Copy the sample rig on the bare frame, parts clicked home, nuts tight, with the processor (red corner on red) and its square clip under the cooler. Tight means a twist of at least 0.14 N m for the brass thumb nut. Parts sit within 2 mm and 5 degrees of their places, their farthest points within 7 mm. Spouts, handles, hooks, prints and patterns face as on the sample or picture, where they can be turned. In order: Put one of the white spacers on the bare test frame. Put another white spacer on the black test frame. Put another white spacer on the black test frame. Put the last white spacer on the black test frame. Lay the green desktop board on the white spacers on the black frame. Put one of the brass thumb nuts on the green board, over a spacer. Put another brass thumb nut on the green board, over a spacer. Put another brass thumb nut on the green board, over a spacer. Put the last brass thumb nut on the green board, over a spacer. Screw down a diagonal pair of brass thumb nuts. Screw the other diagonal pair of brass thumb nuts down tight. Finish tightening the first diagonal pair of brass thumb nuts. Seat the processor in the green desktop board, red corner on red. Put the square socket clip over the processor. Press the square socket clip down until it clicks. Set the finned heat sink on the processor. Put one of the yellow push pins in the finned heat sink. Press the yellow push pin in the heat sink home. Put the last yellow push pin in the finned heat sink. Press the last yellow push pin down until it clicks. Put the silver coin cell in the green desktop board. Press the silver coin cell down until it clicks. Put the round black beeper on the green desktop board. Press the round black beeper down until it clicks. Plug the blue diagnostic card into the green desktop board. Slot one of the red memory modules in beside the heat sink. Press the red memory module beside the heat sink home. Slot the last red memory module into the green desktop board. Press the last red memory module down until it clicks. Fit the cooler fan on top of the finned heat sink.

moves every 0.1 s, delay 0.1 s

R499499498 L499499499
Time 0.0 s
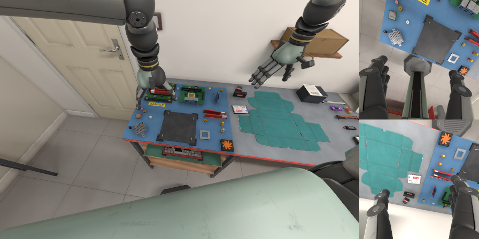C554 R598579361501600500402501482126t500425645i523574647m500574647r477574647e610495287 L476586338500600500598500517126t500576645i523426647m500426647r477426647e417498292 E489554

B504502495
B513507482
B524512464
B535517449
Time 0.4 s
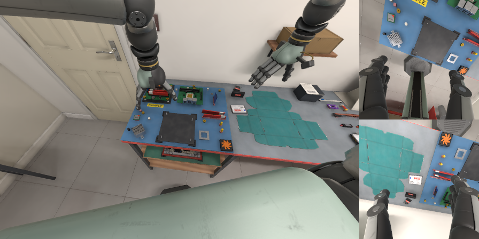C554 R597579361501600500402501482126t500425645i523574647m500574647r477574647e609495289 L476586339500600501598500517126t500576645i523426647m500426647r477426647e416498292 E489554

B543520440
B547522435
B544521437
R501498497 B539518444
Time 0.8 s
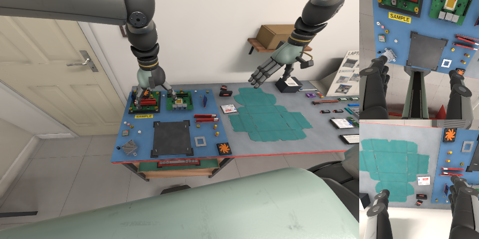C554 R598579361501600500402501482126t500425645i523574647m500574647r477574647e610495287 L476586339500600500598500518126t500576645i523426647m500426647r477426647e418498288 E489554

L502497494 B531514455
B519510470
B507504488
hold
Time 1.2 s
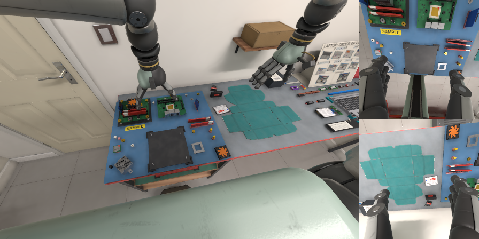C554 R598579360501600499402501482126t500425645i523574647m500574647r477574647e610495285 L476586337500600500598500517126t500576645i523426647m500426647r477426647e418497290 E489554

hold
hold
hold
hold
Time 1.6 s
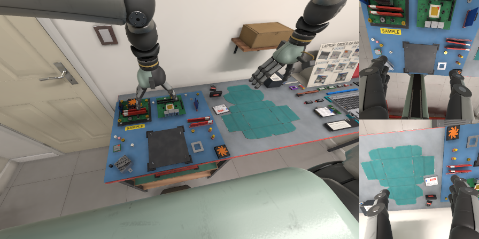C554 R598579361501600500402501482126t500425645i523574647m500574647r477574647e610495287 L476586338500600501598500517126t500576645i523426647m500426647r477426647e417498293 E489554

hold
hold
hold
hold
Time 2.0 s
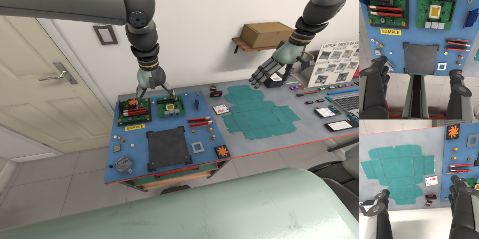C554 R598579361501600500402501482126t500425645i523574647m500574647r477574647e610495287 L476586338500600500598500517126t500576645i523426647m500426647r477426647e417498292 E489554

R499498499 L499499499
R499493499e498494503 L499494499e502495501
R499485499e498486503 L499485499e502486501
R499477498e498480503 L499478498e502480501
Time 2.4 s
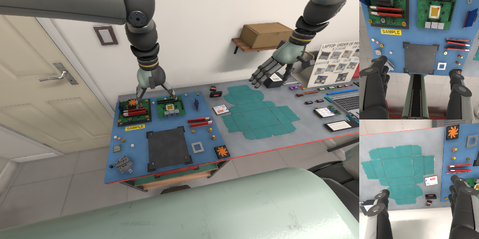C554 R598579361501600500402501482126t500425645i523574647m500574647r477574647e610495286 L476586338500600500598500517126t500576645i523426647m500426647r477426647e417498292 E489554

R499474498e497478503 L499475498e502479501
R499475498e497478503 L499475498e502479501
R499481499e499480503 L499481499e501481502
R499490499e500488504 L499490499e501488503
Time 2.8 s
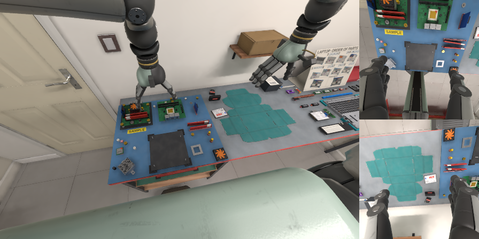C554 R598578361501600500402501482126t500425645i523574647m500574647r477574647e609495287 L476585338500600501598500517126t500576645i523426647m500426647r477426647e417498292 E489554

hold
hold
hold
R499497498
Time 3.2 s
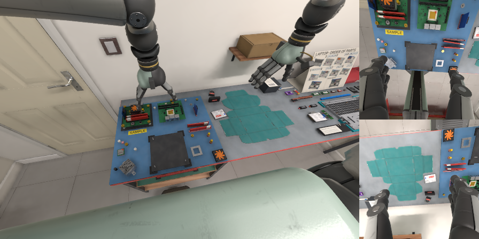C554 R598579361501600500402501482126t500425645i523574647m500574647r477574647e610495287 L476586338500600500598500517126t500576645i523426647m500426647r477426647e417498292 E489554

hold
E509500
E527500
E543500
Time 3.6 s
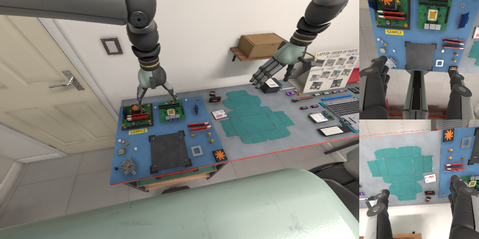C554 R600579359501600500401501484126t500425645i523574647m500574647r477574647e611495285 L478586339500600500599500516126t500576645i523426647m500426647r477426647e418498294 E490554

E543500
hold
hold
hold
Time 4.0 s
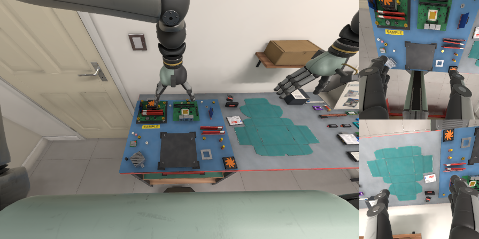C554 R619579341501600500400501499126t500425645i523574647m500574647r477574647e617495266 L495586340500600500600500500126t500576645i523426647m500426647r477426647e429498306 E499554

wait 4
Li500499500r500499500
Li500492496r500492496
Li500483492r500483492
Li500481489r500481489
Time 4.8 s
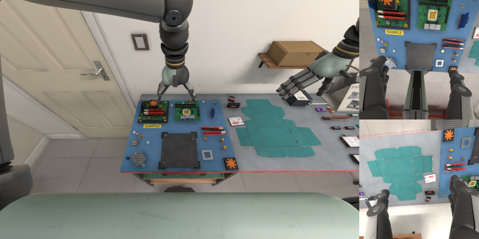C554 R620579340501600500400501500126t500425645i523574647m500574647r477574647e618495265 L496586340500600500600500499126t500576645i523422645m500426647r477422645e430498306 E500554

hold
Li500492493r500492494
Li500493494r500493494
hold
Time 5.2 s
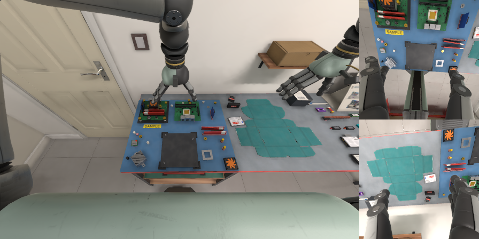C554 R620579340501600500400501500126t500425645i523574647m500574647r477574647e618495265 L496586340500600500600500499126t500576645i523408638m500426647r477407638e430498306 E500554

hold
Ri500502499r500502499 Lr500496497
Ri500509496r500509496 Li500495496
Ri500514493r500514493 Lr500495496
Ri500522487r500522487 Lr500496496
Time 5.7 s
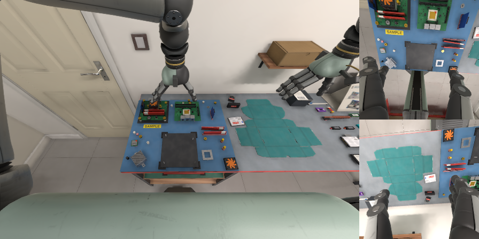C554 R620579340501600500400501500126t500425645i523576646m500574647r477576646e618495265 L496586340500600500600500499126t500576645i523406636m500426647r477404635e430498306 E500554

Ri500516490r500516490 Lr500496496
Ri500513491r500513491 Li500496497r500496496
Ri500508494r500508494 Lr500493494
Ri500506495r500506495 Li500496497
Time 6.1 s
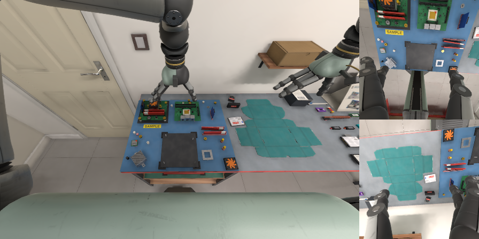C554 R620579340501600500400501500126t500424645i523596634m500574647r477596634e618495265 L496586340500600500600500499126t500576645i523404635m500426647r477403634e430498306 E500554

Ri500504497r500504497 Li500496496r500496496
Rt500503500m500497500 L497501499500498500500t500497500m500503500
Rt500507500i500501499m500494500r500501499 L493504500501494500500t500494500i500497497m500507500e499497498
Rt500510500m500491500 L485509503502488500500t500491500m500510500e493498497
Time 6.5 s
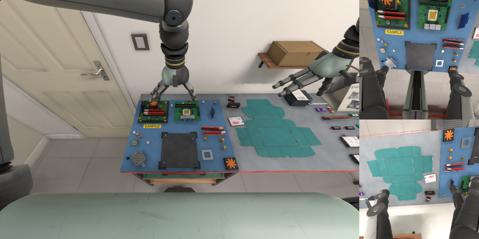C554 R620579340501600500400501500126t500425645i523603629m500573647r477603629e618495265 L495586341500600500600500500126t500575645i523401632m500427647r477399631e429498306 E500554

Rt500511500m500490500 L476515506502480500500t500489500m500510500e485506502
Rt500510500m500489500 L467522508503472501500t500490500m500510500e479514506
Rt500508500m500489500 L462526511504467501500t500492500m500511500e477517507
Rt500506499m500489499 L459529511504464502500t500494500m500511500
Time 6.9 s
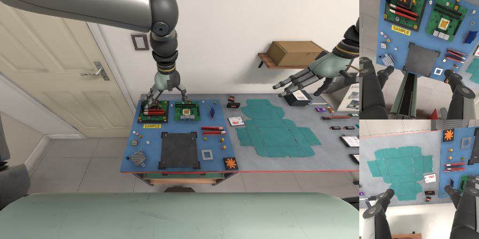C554 R619579340501600500400501500107t500437646i523599632m500561647r477599632e618495265 L486593344499600503596500528107t500564646i523401632m500439647r477402633e423500307 E500554

Rt500505499m500489499 L459529511503463503500t500494500m500511500
Rt500506499m500489499 L459529511503463503500t500494499m500511499
Rt500507500m500489495 L459529511503463503500t500493499m500511494
Rt500509500m500489491 L459528511503464504500t500492499m500511490
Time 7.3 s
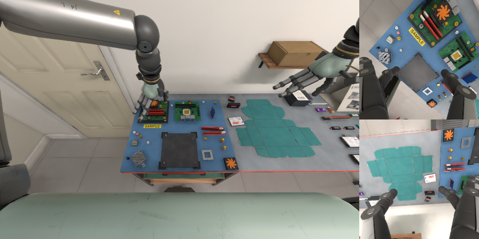C554 R620579340501600500400501500087t500443645i523599633m500548646r477599633e618495265 L469606349493600506567500574087t500557646i523401632m500452647r477402633e414508309 E500554

Rt500509500m500489487 L461528511502465504500t500491500m500511487
Rt500509497m500490488 L466524510501469504500t500491498m500510489
Rt500509494m500490493 L471520508501475503500t500491494m500510493e498514505
Rt500509491m500490497 L479514506501481502500t500491491m500510497
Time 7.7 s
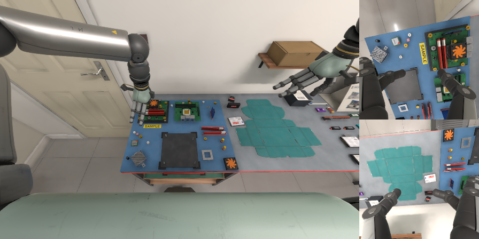C554 R620579340501600500400501500063t500452645i523599633m500533634r477599633e618495265 L453618354485599503521501598064t500548645i523401632m500467634r477402633e409517312 E500554

Rt500509488m500494499 L486509503501487502500t500491488m500509499
Rt500510488m500494499 L492504501500494501500t500490488m500506499
Rt500510492m500496500 L496501499500498501500t500490492m500504500
Rt500508496 L498500499t500492496m500502500
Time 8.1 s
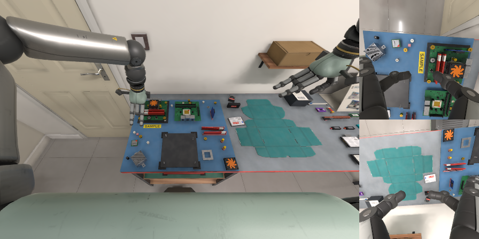C554 R620579340501600500400501500042t500465633i523599633m500524631r477599633e618495265 L446622357483599500501500600041t500536633i523401632m500477631r477402633e408520313 E500554

Rt500507499m500498500 Lt500493499
Rt500506501 Lt500494500
Rt500504500m500498499 Lt500496500m500501499
Rt500507498i500502498m500492496r500502498 Lt500494499i500498498m500507497r500497497
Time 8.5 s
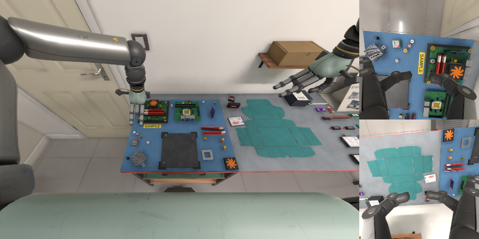C554 R620579340501600500400501500030t500473628i523599633m500521631r477599633e618495265 L446622357482598500500500600031t500527629i523401632m500479631r477402633e408520313 E500554

Rt500501500i500504496m500500501r500504496 Lt500498500i500496497m500500499r500496496
Rt500501500i500504497m500498500r500504497 Lm500502499
R498498498t500500501i500503498m500504502r500503498 L499499498t500499501m500497502
Ri500504496r500504496 Lt500499500
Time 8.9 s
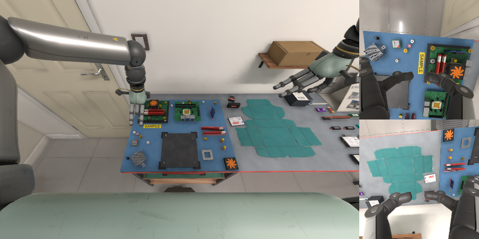C554 R620579340501600500400501500024t500477628i523599633m500518630r477599633e618495265 L446622357482598500501500600025t500523629i523399631m500481629r477403634e408520313 E500554

R498498498i500502498r500502498
Ri500503497r500503497
Ri500503498r500503498 L499499499m500499500
Ri500504496r500504496
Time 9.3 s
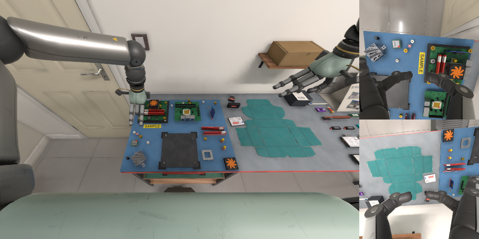C554 R619579340501600500400501500026t500477629i523600632m500521631r477600632e618495265 L446622356482598500501500600026t500523629i523397629m500480631r477403634e408520313 E500554

R499499498i500503497r500503497
R501499497i500501499r500501499
R505499495501501500500
R508499494501502501500
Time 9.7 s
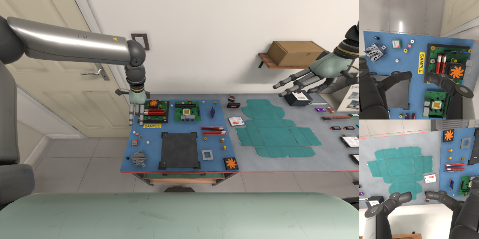C554 R620579339501600500400501501026t500477629i523603629m500521631r477603629e618495265 L446622356482598500501500600026t500523629i523397629m500479631r477403634e408520313 E500554

R510500492501502502500 L499499498
R513501490502503502500
R515501488502503502500e508504488
R517503486502503502500e508505487
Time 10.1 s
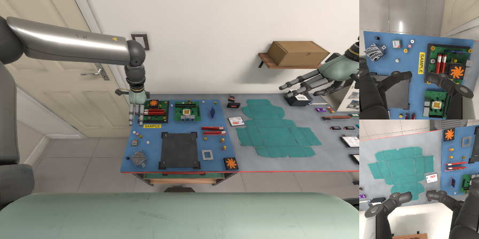C554 R625579336498600502400498504026t500477629i523602629m500521631r477602629e622497260 L446622356482598500501500600026t500523629i523397629m500479631r477403634e408520313 E500554

R518505485502503503500e511508485
R518508484502504504500e513512484
R518511482503504505500e514514482
R516514481503504505500
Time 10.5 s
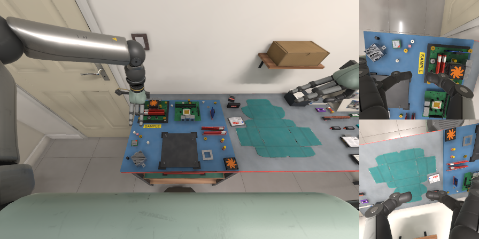C554 R633583330492600506401492509026t500477629i523602629m500521631r477602629e627500253 L446622356482598500501500600026t500523629i523397629m500479631r477403634e408520313 E500554

R513517482502503506500
R510521482502502507500
R506525483502502507500
R501528485503501508500
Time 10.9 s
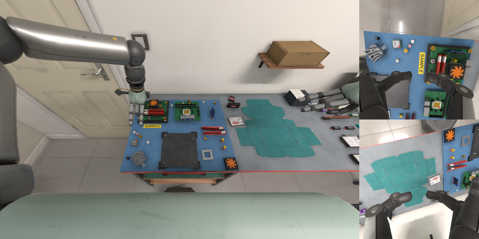C554 R639591323483598510403481513026t500477629i523602629m500521631r477602629e634509244 L446622357482598500501500600026t500523629i523397629m500479631r477403634e408520313 E500554

R495531488503499509500
R489533491502498509500e513535493
R483534495502497509500e511536498
R476536499503495510500e510539499
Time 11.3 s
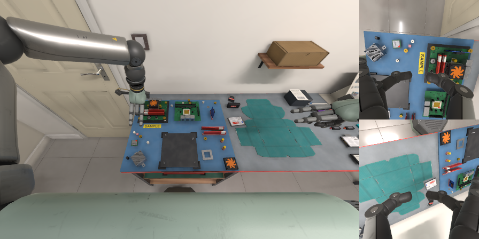C554 R636606319469594513406468511026t500477629i523602629m500521631r477602629e640524237 L446622357482598500501500600026t500523629i523397629m500479631r477403634e408520313 E500554

R468536503503493510500e509542503
R461534507503492510500e506544511
R456531510503490509500e504541516
R450527513504488509500
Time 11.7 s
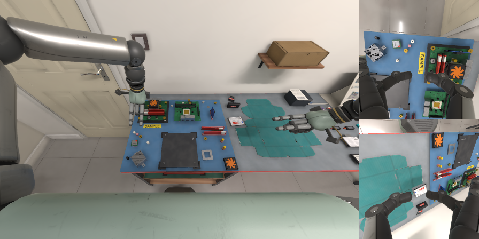C554 R621621321454588513411454499026t500477629i523602629m500521631r477602629e643540239 L446622357482598500501500600026t500523629i523397629m500479631r477403634e408520313 E500554

R444524515504487508500e498539525
R442519516504486507500e495533529
R438514518505483506500e492528537
R435510518506481504500e489525541
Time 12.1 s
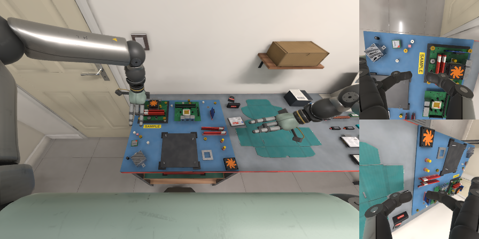C554 R598631328442581507419445479026t500477629i523602629m500521631r477602629e643555248 L446622357482598500501500600026t500523629i523397629m500479631r477403634e408520313 E500554

R436506516506481503500e486520543
R440502513506481502500e485511543
R441499512507480500500e482505545
R444497510507479498500e479500546
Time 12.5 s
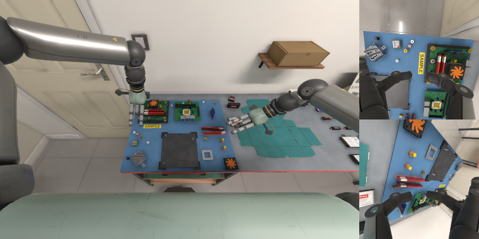C554 R571634335438579496432444452026t500477629i523602629m500521631r477602629e638563265 L446622356482598500501500600026t500523629i523397629m500479631r477403634e408520313 E500554

R448497508507480497500e477494547
R453497506507480495500e475489544
R459497504507480493500e473485541
R464497503507480492500e471480540
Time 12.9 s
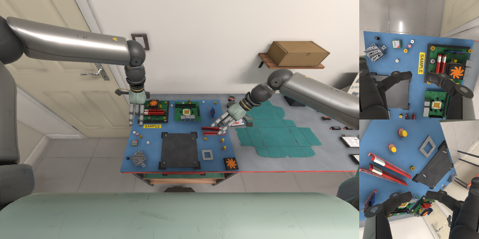C554 R550633339446583486448454428026t500477629i523602629m500521631r477602629e629561284 L446622356482598500501500600026t500523629i523397629m500479631r477403634e408520313 E500554

R471498503506481491500e469476539
R478498504507481490500e469472535
R485497505507483489500e469471529
R491497506507484488500e469470525
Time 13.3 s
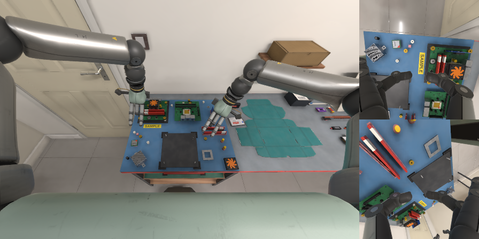C554 R540633341463591482466468411026t500477629i523602629m500521631r477602629e616551300 L446622356482598500501500600026t500523629i523397629m500479631r477403634e408520312 E500554

R497497507506486488500e469470521
R501495509507487487500e470469517
R505493510507488487500e469469514
R508492510506489488500e472471510
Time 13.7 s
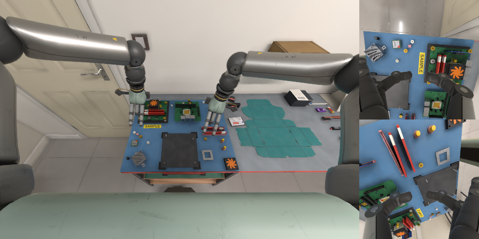C554 R540632345484598485481482403026t500477629i523602629m500521631r477602629e604537308 L446622356482598500501500600026t500523629i523397629m500479631r477403634e408520312 E500554

R510490511506491489500e474472507
R511490511506492489500e477476505
R511490510505493490500e478479504
R512490510504494490500e479481503
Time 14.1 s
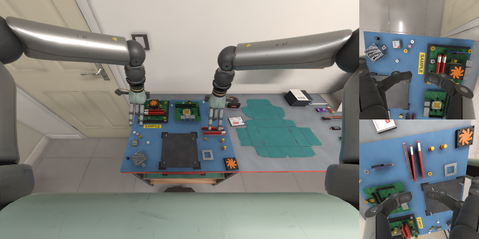C554 R545628351502600492492492401026t500477629i523602629m500521631r477602629e594525311 L446622356482598500501500600026t500523629i523397629m500479631r477403634e408520312 E500554

R511490509504496491500e482485502
R509491507504497493500e485487501
R507492506503497495500e488489500
R506493504502498496500e491493500
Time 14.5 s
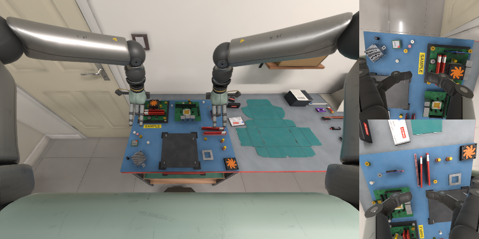C554 R549624355514599498498499400026t500477629i523602629m500521631r477602629e587518311 L446623356482598500501500600026t500523629i523397629m500479631r477403634e408520312 E500554

R504495502e493497501
R502498500501499499500
hold
R500499499500500500500
